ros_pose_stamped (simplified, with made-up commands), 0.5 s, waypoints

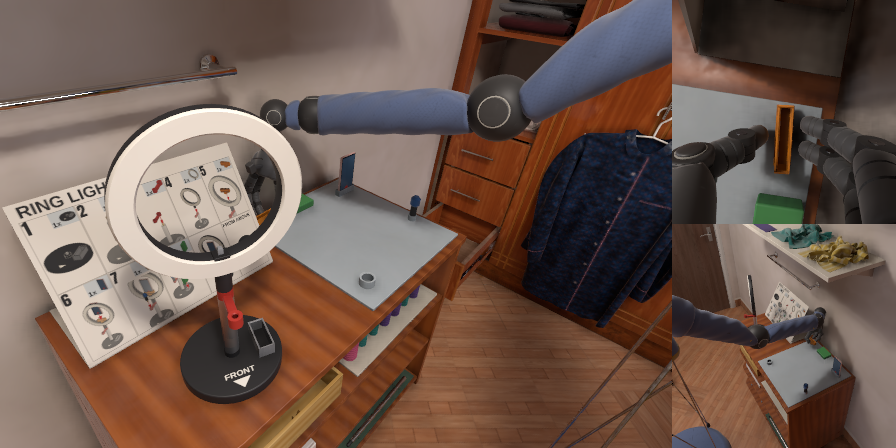R 990 -281 45, 4 20 -98, 97 -26 -1, 34, tips 0 -29 177, 15 27 178, -15 28 178. Base. Camera 540 494 617, 25 -79 -56, -94 -34 7
pose: {position: {x: 0.9899, y: -0.2810, z: 0.0449}, orientation: {x: -0.790, y: -0.604, z: -0.079, w: 0.069}}
gripper: {position: 0.0339}
thumb: {thumb_x: 0.0000, thumb_y: -0.0289, thumb_z: 0.1766}
index: {index_x: 0.0152, index_y: 0.0270, index_z: 0.1777}
middle: {middle_x: -0.0152, middle_y: 0.0279, middle_z: 0.1782}
base: {forward: 0.0000, left: 0.0000, turn_left: 0.000}

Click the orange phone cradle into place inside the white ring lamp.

pose: {position: {x: 0.9899, y: -0.2812, z: 0.0446}, orientation: {x: -0.791, y: -0.603, z: -0.080, w: 0.068}}
gripper: {position: 0.0098}
thumb: {thumb_x: 0.0000, thumb_y: -0.0169, thumb_z: 0.1766}
index: {index_x: 0.0152, index_y: 0.0160, index_z: 0.1777}
middle: {middle_x: -0.0152, middle_y: 0.0159, middle_z: 0.1782}
base: {forward: -0.0001, left: -0.0001, turn_left: 0.000}
